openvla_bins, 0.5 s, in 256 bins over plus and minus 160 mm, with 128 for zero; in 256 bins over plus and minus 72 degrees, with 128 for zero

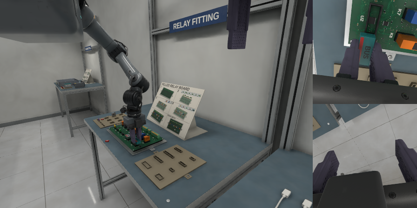R 145 -86 213, 4 96 28, 34 25 -91, 94. L -99 171 803, 4 96 28, 82 -19 54, 21. Base. Camera 443, -4 -96 -28

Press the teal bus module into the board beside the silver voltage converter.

128 128 128 128 128 128 255 117 128 154 128 128 128 1 128 128 128
